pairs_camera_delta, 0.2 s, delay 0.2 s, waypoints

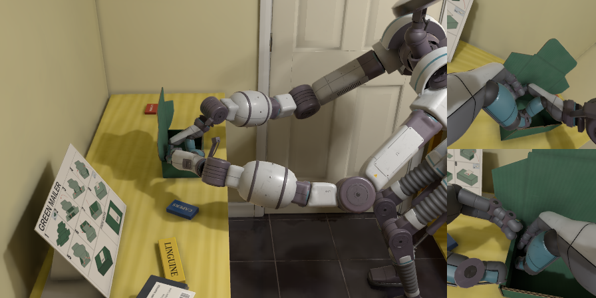R -164 70 1936, -5 99 11, -99 -6 12, 20, tips 21 38 153, 30 78 154, 6 78 154. L -125 14 1863, 6 -18 98, 100 -1 -7, 51, tips 21 -23 154, 30 -93 155, 3 -95 155. Base. Camera 1902, -1 -85 -52

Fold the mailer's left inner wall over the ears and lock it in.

R: position x=+0 y=+4 z=+3 rotation rx=+0.1 ry=+0.2 rz=-0.2 grip=+2 thumb thumb_x=+1 thumb_y=-1 thumb_z=+0 index index_x=+0 index_y=+1 index_z=+0 middle middle_x=-1 middle_y=+4 middle_z=+2 | L: position x=-35 y=+23 z=-69 rotation rx=-17.7 ry=+0.5 rz=+3.1 grip=+1 thumb thumb_x=+0 thumb_y=+0 thumb_z=+0 index index_x=+0 index_y=+0 index_z=+0 middle middle_x=+2 middle_y=+1 middle_z=-1 | base forward=+1 left=+0 turn_left=+0.0
